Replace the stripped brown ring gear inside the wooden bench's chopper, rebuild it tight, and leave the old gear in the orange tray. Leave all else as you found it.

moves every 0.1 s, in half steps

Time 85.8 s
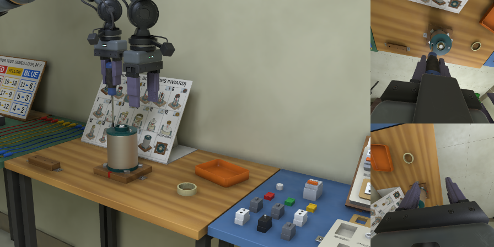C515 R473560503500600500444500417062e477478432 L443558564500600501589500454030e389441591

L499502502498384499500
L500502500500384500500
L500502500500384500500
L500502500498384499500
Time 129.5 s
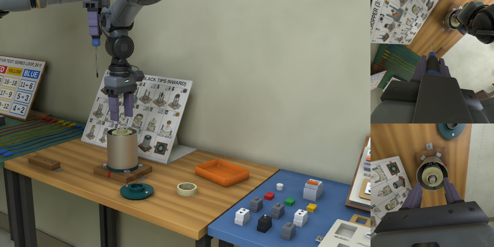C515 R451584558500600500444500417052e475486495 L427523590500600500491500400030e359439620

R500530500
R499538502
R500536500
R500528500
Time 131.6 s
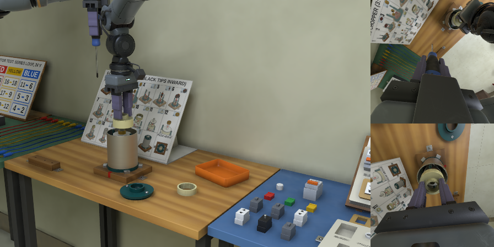C515 R453582555500600500443501418033e476482492 L427523590500600500491500400030e359439619

R552484426
R556496420
R557500418
R560500417
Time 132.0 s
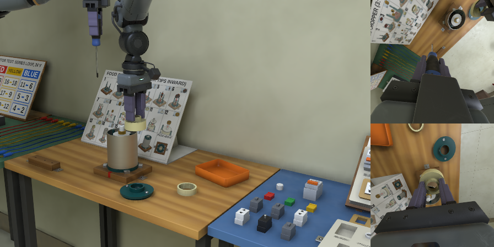C515 R465579538500600500443500418033e481480473 L427523590500600500491500400030e359439619

R560500417e508496410
R558500416e501492413
R560502417e497496412
R558504416e493510415
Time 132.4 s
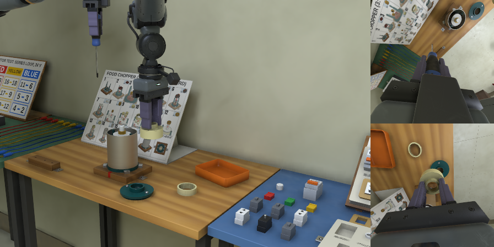C515 R478580519500600501443500418033e482479453 L427523590500600500491500400030e359439620

R557510418e491520418
R558522421e488520426
R553540427
R545558436
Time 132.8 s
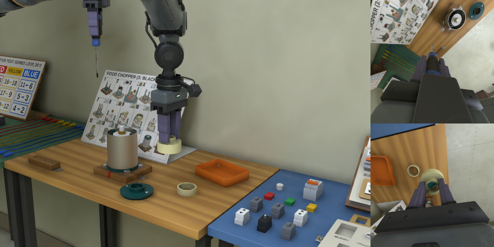C515 R490585502500600500443500418033e479484437 L427523589500600500491500400030e359439620

R534576451
R525588468
R514596483e504560505 Le499500502
R505598492e505564515
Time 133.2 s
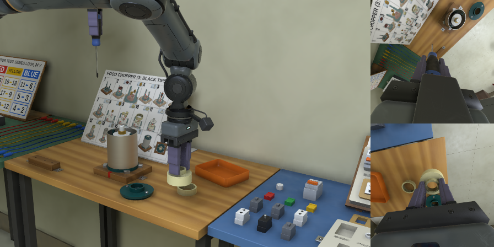C515 R496604494499600500443500417033e479494435 L427523590500600500491500400030e359439620

R501590498
R501574503
R499550502
R500528500500500500519
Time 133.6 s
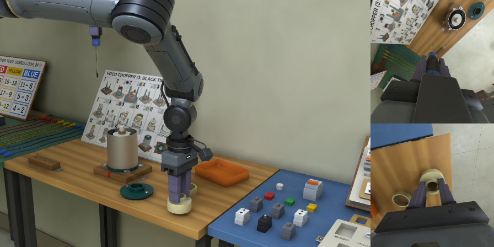C515 R496620494500600500443500418033e480503439 L427523590500600500491500400030e360439620

R501512498
hold
R499500502
hold
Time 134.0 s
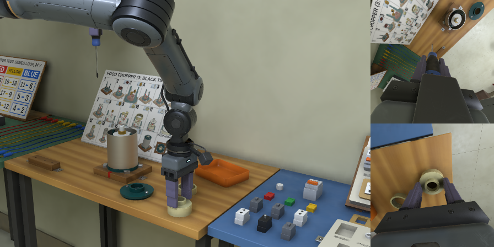C515 R496622493500600500443500418052e480504440 L427523590500600500491500400030e360439620

hold
hold
hold
R500474500
R500444500
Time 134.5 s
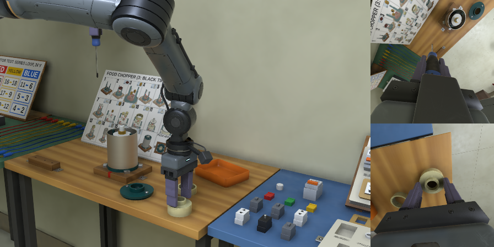C515 R496620494500600500444500417052e480503439 L427523590500600500491500400030e359439620

R501420503
R496406507e495454478 Le500502500
R486402517e497452486
R478408531500500500486
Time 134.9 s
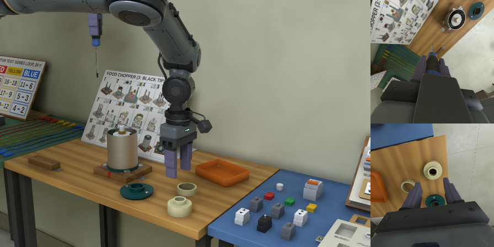C515 R495600495500600500443500418052e479494434 L427523589500600500491500400030e359439620

R465422551
R454440565
R446460577
R443476582e514484578
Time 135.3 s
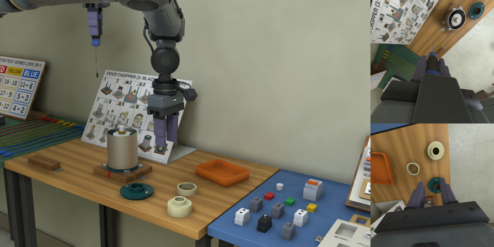C515 R485586509500600501443501418038e481489442 L427523590500600500491500400030e360439620

R440490583
R440496583
R439498584
R438500586
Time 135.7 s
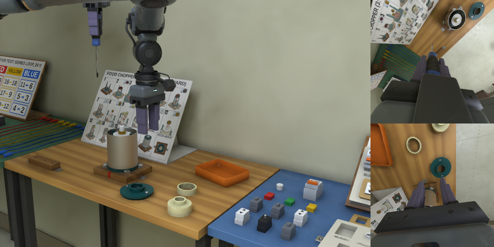C515 R474584525500600500443500418038e483488461 L427523590500600500491500400030e359439619

R441500586e491496599
R441498586e484476599
R441498586e477480599
R441500581e475496588
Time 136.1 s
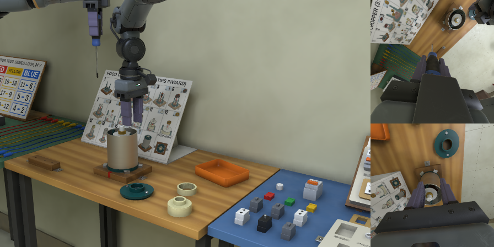C515 R459584547500600500443500418038e480485483 L427523590500600500491500400030e360439620

R451498569
R466498549
R481498526
hold
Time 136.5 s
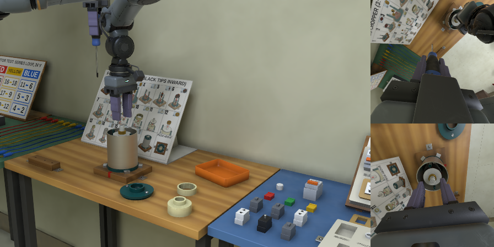C515 R451584558500600500443500418038e475486495 L427523590500600500491500400030e359439619

hold
hold
R500522500
R500542500
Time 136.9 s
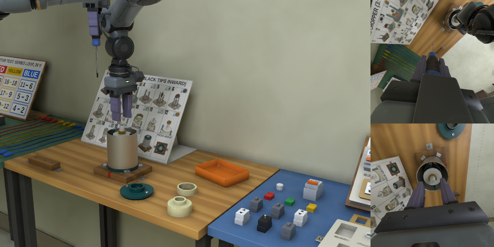C515 R451586558500600500443500418038e475487496 L427523590500600500491500400030e359439619

R499542502 L500500500
R499530502
R500518500
hold
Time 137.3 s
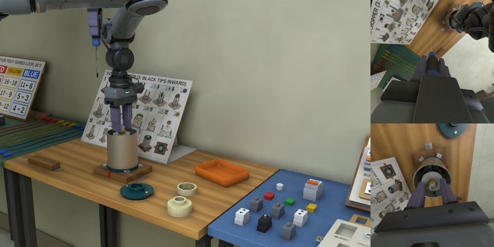C515 R451593558500600500443500418038e475492497 L427523590500600500491500400030e359439619

hold
R500500500500500500462
hold
hold
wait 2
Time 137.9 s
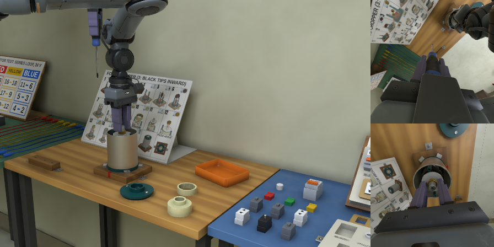C515 R451593558500600500443500418021e475492497 L427523590500600500491500400030e359439619

hold
hold
hold
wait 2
R500482500
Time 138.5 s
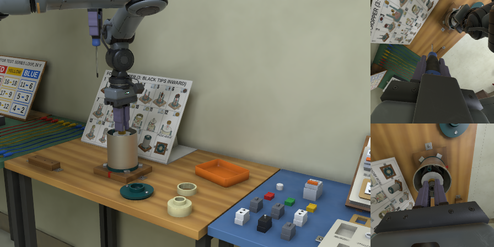C515 R451593558500600500443500418015e475492497 L427523590500600500491500400030e359439619

R501464498
R509450489
R516446472e513462465
R530464446e520468442
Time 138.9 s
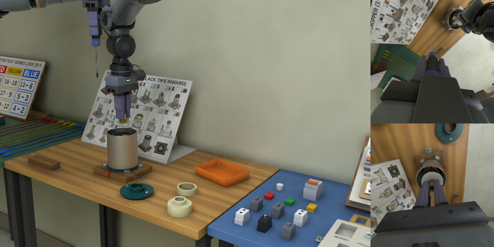C515 R453582554500600501444501417015e477486492 L427523590500600500491500400030e360439620

R545486422e525486421
R548498410e524496406
R548498410e519492400
R550500411e511498405
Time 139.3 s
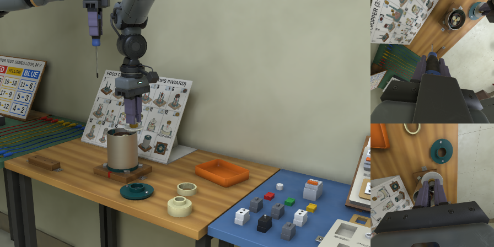C515 R464581534500600501443501418015e482483472 L427523590500600500491500400030e360439620

R551502409e506498402
R551510409
R548520414
R543538421
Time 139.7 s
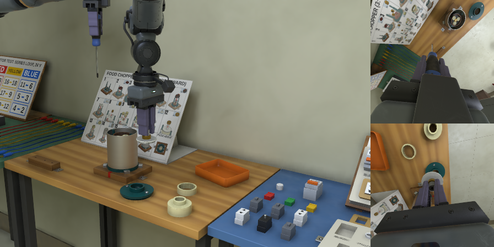C515 R474584515500600501443500418015e482484450 L427523590500600500491500400030e360439620

R540558430
R530578446e495532466
R522590462
R513596480
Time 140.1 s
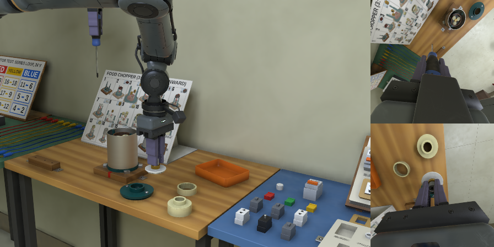C515 R481602504500600500443500418015e481492442 L427523590500600500491500400030e360439620

R505598492
R501590498e500558514
R500576500e498556515
R500552500
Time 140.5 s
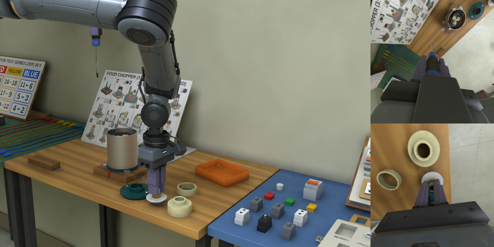C515 R481621503500600500443500418015e481504445 L427523590500600500491500400030e360439620

R499530502500500500524
hold
R500502500
hold
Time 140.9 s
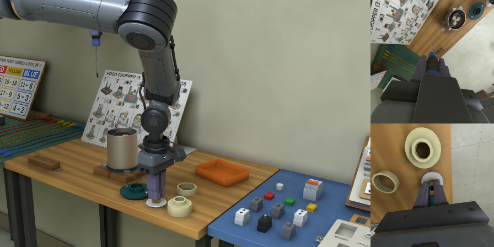C515 R481624503500600500443500417019e481506446 L427523590500600500491500400030e360439620

hold
hold
hold
hold
R500474500
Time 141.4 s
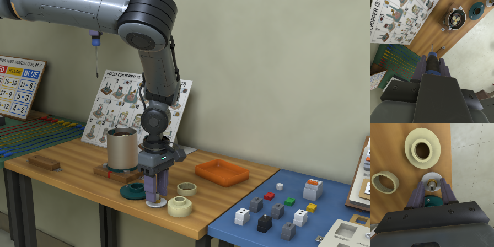C515 R481624503500600500443500418039e481506446 L427523590500600500491500400030e360439620

R500446500
R501422503
R498408506
R492402516e501452491
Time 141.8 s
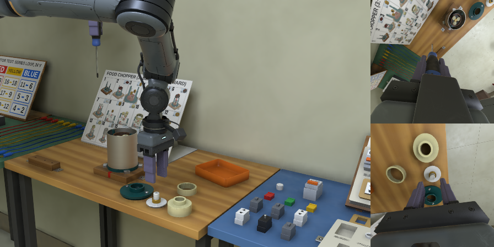C515 R481608504500600500443500418039e481499441 L427523590500600500491500400030e360439620

R484406528500500500523e502450504
R474418545
R466434561
R459454576
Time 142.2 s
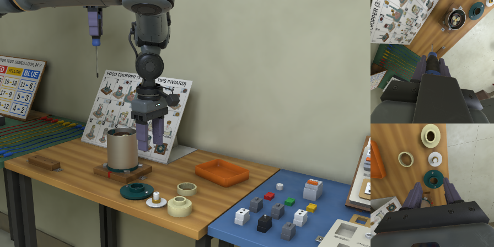C515 R475589513500600501443501418059e482490446 L427523589500600500491500400030e360439620

R453470584
R451484588e504492595
R450496589e496498602
R452500590e491500599
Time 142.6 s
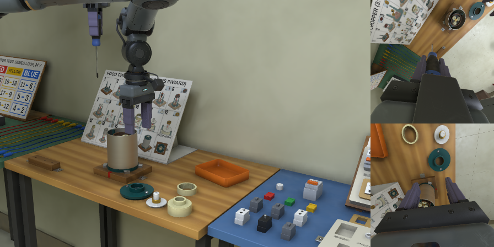C515 R465585532500600500443500418062e483488467 L427523590500600500491500400030e360439620

R449500591e485500597
R450498589e476484601
R453502584e470484595
R464510567e476502570
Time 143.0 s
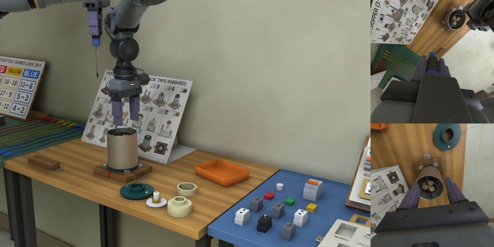C515 R454585552500600500443500418062e478486489 L427523590500600500491500400030e360439619

R474516545e480512549
R489512521
hold
R502498501
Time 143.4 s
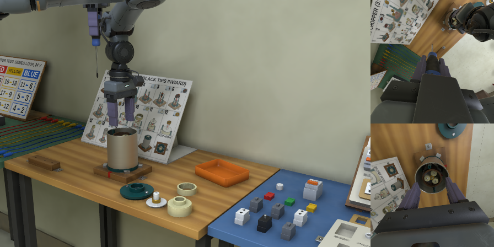C515 R451588558500600500443500418062e475488496 L427523590500600500491500400030e359439619

hold
R500504500
R498518499
R500530500
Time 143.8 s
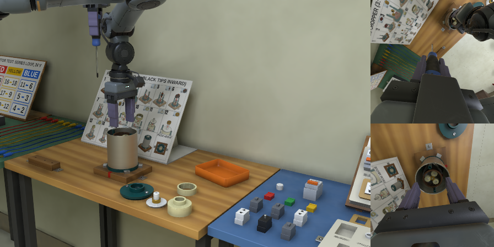C515 R451589558500600500443500418062e475489496 L427523590500600500491500400030e359439619

R499532502
R499530502
R500526500
R500522500
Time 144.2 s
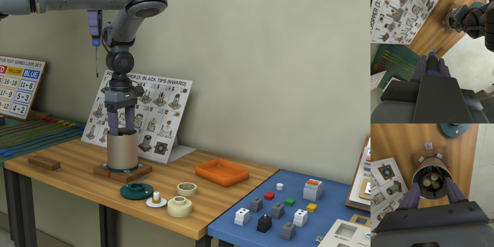C515 R451596558500600500444500417062e475493497 L427523590500600500491500400030e359439619

R500520500
R500516500
R500510500
hold
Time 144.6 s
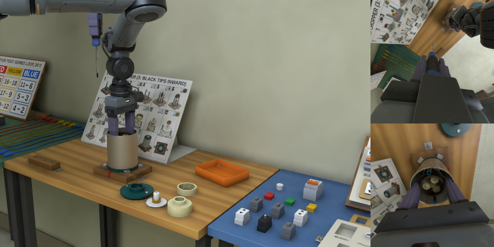C515 R451599558500600500443500418062e475496498 L427523590500600500491500400030e359439619

hold
R500500500500500500484
hold
hold
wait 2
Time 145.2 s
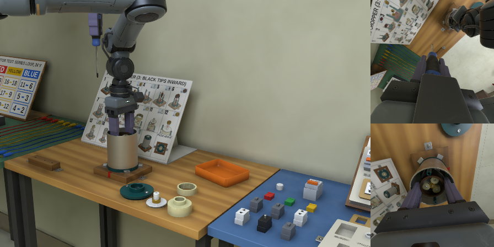C515 R451599558500600500443500418055e475496498 L427523590500600500491500400030e359439619

hold
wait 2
R500480500
R500460500
R506444499500498500500
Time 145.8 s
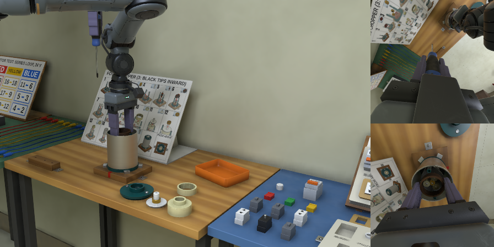C515 R451595558500600500444500417055e475493497 L427523590500600500491500400030e359439619

R515438498500494500500
R549454493497480498500e504456486
R586474488496466495500
R606488487497460493500
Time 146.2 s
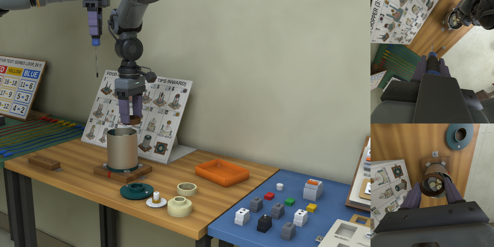C515 R461585557502600499456500410055e476484493 L427523590500600500491500400030e360438620

R610498485497458493500
R608500486498458492500
R611500486498456492500
R613498487500456493500
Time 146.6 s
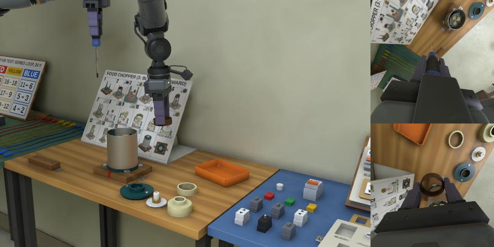C515 R486585554507600499488500401055e478482489 L427523590500600500491500400030e360439620

R611500486501458491500e501488491
R610506487501458491500e500496496
R608514491501456491500e505522492
R600534488503460492500e508546495
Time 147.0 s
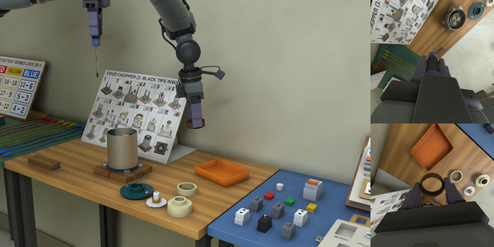C515 R510586551512599502521500402055e478483487 L427523590500600500491500400030e360439620

R590554489502464494500e505558503
R569576492502472494500e501572513
R545592496502480494500e495578518
R523588498e490572520
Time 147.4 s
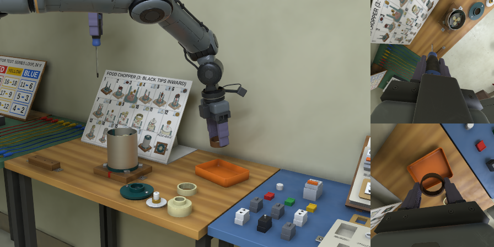C515 R526602549515599507542500409055e478498490 L427523590500600500491500400030e360439620

R507568500501496498500e489552517
R502538501
hold
hold
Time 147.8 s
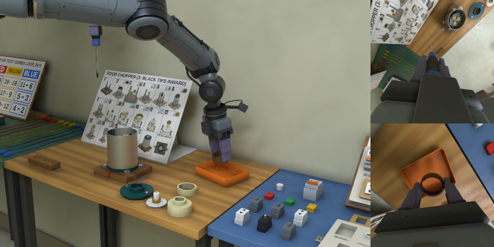C515 R528611548516598507543500410055e476505492 L427523590500600500491500400030e360439620

hold
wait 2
R499500502
hold
hold
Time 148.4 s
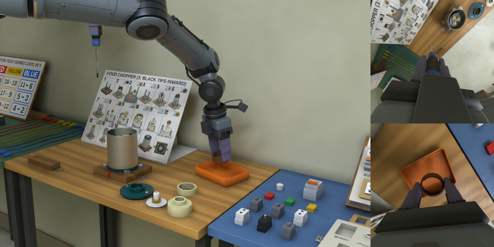C515 R527611549516598507543500410055e476505492 L427523590500600500491500400030e360439620

hold
R496518507
R492538512e486540517
R492548509
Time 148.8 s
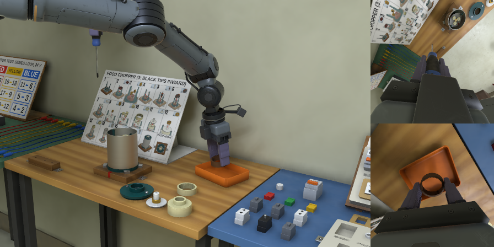C515 R526617550515599507543500410055e475509495 L427523590500600500491500400030e360439620

R497546501
R501538498
R500530500
R499522502
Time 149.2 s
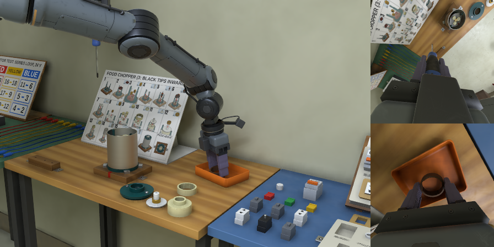C515 R526624550516599507543500410055e471516498 L427523590500600500491500400030e360439620

R502516501500500500510
R502510501500500500506
hold
R498504499
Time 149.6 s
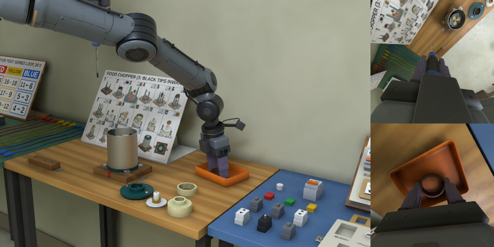C515 R526626550516599507543500410056e470518500 L427523590500600500491500400030e360439620

hold
hold
hold
hold
hold
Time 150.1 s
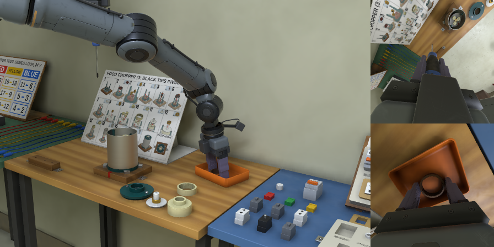C515 R526626550516599507543500410061e470519499 L427523590500600500491500400030e360439620

R500474500
R499446497500502500500
R496424491499510502500
R483420478498522503509
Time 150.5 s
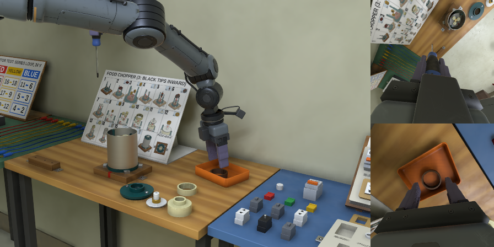C515 R525614549516599506538500408061e475510494 L427523590500600500491500400030e359439620

R469442463498538506500
R457470451498550511500
R450492444499556513500
R451498447500558512500
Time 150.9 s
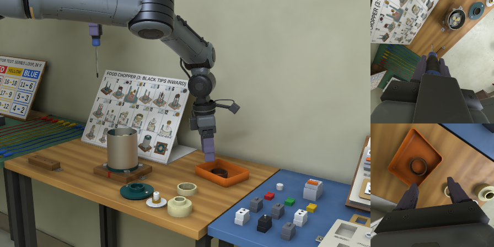C515 R516607538510600500501500400070e480504481 L427523590500600500491500400030e359439620

R452502445501558510500
R452504448501558510500
R452510448502558511500e507508445
R455516452504554509500
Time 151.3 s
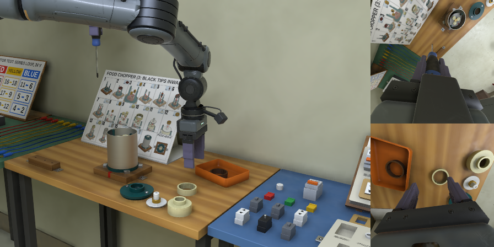C515 R505609527503600499457500410070e482506467 L427523590500600500491500400030e359439620

R466530464503540507500
R480540480501524506500
R491528492501510503500
R498508499
